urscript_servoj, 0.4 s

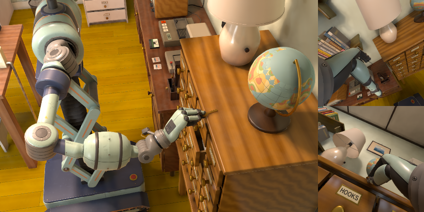R joints 105 106 -119 101 -116 -42 -160, 502 -553 1207, 96 20 -19, 19 4 98, 0, tips 14 40 124, 16 52 126, 6 44 67, -10 41 59. L joints 147 9 -86 88 109 -98 81, 378 -67 1436, 0 0 -100, -100 0 0, 96, tips 15 12 123, 21 -106 124, 4 -106 125, -13 -107 122. Torso joints 463. Camera 242 -1249 1994, 12 69 -71, 98 -20 -3
servoj([1.8309, 1.8442, -2.0758, 1.7712, -2.0182, -0.7392, -2.7877]) # right
rq_move(255) # right
set_thumb([0.014, 0.040, 0.124]) # right
set_index([0.016, 0.052, 0.126]) # right
set_middle([0.006, 0.044, 0.067]) # right
set_ring([-0.010, 0.041, 0.059]) # right
servoj([2.5730, 0.1504, -1.4945, 1.5300, 1.9073, -1.7089, 1.4152]) # left
rq_move(0) # left
set_thumb([0.015, 0.012, 0.123]) # left
set_index([0.021, -0.106, 0.124]) # left
set_middle([0.004, -0.106, 0.125]) # left
set_ring([-0.013, -0.107, 0.122]) # left
set_torso([0.463])

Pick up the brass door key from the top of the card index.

servoj([1.8276, 1.8613, -2.0333, 1.7890, -2.0350, -0.7003, -2.7646]) # right
set_thumb([0.018, 0.057, 0.117]) # right
set_index([0.020, 0.033, 0.118]) # right
set_middle([0.006, 0.044, 0.063]) # right
set_ring([-0.010, 0.042, 0.056]) # right
